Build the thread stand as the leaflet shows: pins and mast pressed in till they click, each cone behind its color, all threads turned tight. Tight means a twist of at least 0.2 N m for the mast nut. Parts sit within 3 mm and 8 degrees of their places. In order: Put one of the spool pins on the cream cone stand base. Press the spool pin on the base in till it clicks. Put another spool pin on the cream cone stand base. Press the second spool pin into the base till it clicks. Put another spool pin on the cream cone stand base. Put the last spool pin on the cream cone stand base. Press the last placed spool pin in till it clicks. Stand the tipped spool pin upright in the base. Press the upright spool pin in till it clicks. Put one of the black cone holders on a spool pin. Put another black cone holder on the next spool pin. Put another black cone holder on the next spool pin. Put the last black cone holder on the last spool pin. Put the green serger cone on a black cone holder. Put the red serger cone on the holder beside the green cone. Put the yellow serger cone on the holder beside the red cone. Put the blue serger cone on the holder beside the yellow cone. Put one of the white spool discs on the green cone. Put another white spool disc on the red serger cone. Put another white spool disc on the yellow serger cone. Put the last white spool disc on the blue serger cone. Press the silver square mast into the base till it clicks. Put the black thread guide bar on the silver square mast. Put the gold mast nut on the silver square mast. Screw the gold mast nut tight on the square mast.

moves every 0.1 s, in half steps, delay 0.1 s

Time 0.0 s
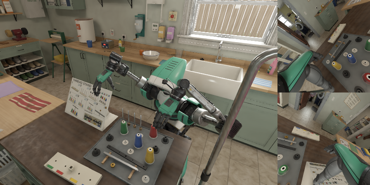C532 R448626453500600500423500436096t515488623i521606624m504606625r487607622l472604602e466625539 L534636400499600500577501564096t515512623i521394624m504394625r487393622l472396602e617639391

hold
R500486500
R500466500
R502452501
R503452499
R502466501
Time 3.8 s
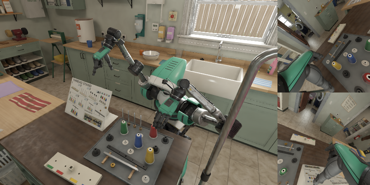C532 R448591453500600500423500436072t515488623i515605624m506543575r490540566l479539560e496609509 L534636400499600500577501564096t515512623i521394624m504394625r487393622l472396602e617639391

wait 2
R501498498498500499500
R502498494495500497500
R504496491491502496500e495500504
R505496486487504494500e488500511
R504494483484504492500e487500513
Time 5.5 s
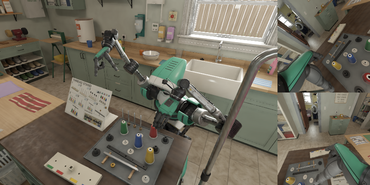C532 R457584436535580451415506447072t515488623i515606624m506543575r490540566l479539560e486611519 L534636400499600500577501564096t515512623i521394624m504394625r487393622l472396602e617639391

R540476484469508435500e469514539
R541474489474508429500e469516539
R541474497478508419500e469516542
R541472504482506413500e470518545
R539474510488504407500e470520545
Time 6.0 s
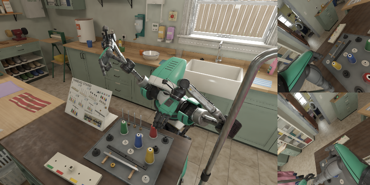C532 R469575431565533432425541448072t515488623i515606624m506543575r490540566l479539560e478614529 L534636400499600500577501564096t515512623i521394624m504394625r487393622l472396602e617639391

R538474516493502401500e471522546
R533478523500500393500e472526549
R528480526506498388500e473528550
R526478530511494384500e476528549
R521478534516488378500e477530547
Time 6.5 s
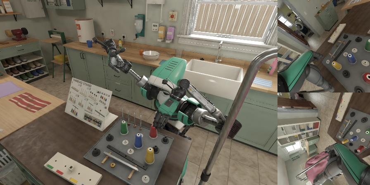C532 R478567435563468429483583448072t515488623i515606624m506543575r490540566l479539560e471620542 L534636400499600500577501564096t515512623i521394624m504394625r487393622l472396602e617639391

R512472532517484369500e480532544
R499458530515480358500e482532544
R482444526510480354500e487528537
R461436522504484362500e490520525
R443442512499492374500e494514513
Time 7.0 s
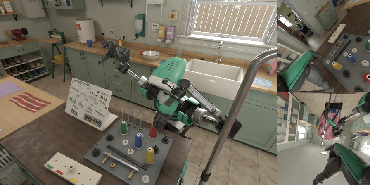C532 R477556442505432427580547461072t515488623i515606624m506543575r490540566l479539560e467627553 L534636400499600500577501564096t515512623i521394624m504394625r487393622l472396602e617639391

R429456505498498385500e495510504
R421474499499504395500e496506499
R419492495502508402500
R425518493508510406500e497500493
R433542488514510408500
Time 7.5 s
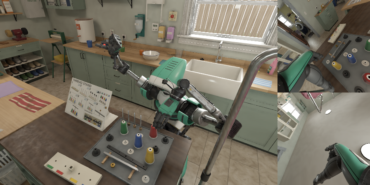C532 R456548443445459428582457463072t515488623i515606624m506543575r490540566l479539560e466628555 L534636400499600500577501564096t515512623i521394624m504394625r487393622l472396602e617639391

R444560486519508411500e498500492
R460574487523508416500e498500492
R475588490527508422500e498500492
R491596496532508425500e500498493
R506600502534506429500
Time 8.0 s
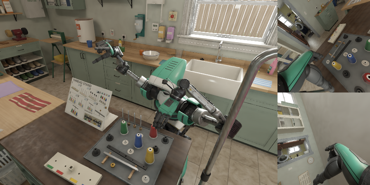C532 R443567441431522431528420447072t515488623i515606624m506543575r490540566l479539560e466628553 L534636400499600500577501564096t515512623i521394624m504394625r487393622l472396602e617639391

R522600507537504435500
R531596514538504441500
R540592520539504447500
R544586525540502452500
R546576532539502457500
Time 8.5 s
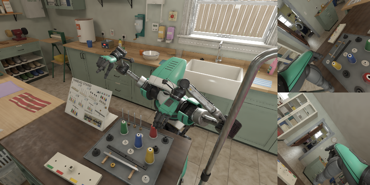C532 R449595444456574449483437424072t515488623i515606624m506543575r490540566l479539560e466628552 L534636400499600500577501564096t515512623i521394624m504394625r487393622l472396602e617639391

R546566536538500463500
R547558537537500467500
R545550538534500472500
R540542537531500475500
R536534536528498480500
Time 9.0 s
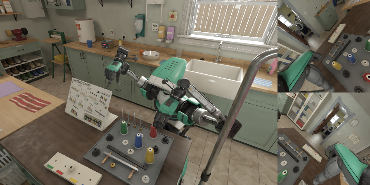C532 R463613454484596477467472410072t515488623i515606624m506543575r490540566l479539560e466627551 L534636400499600500577501564096t515512623i521394624m504394625r487393622l472396602e617639391

R531528533524498483500
R526520530521498487500
R520516524517500490500
R515510517513500492500
R509506511508500496500
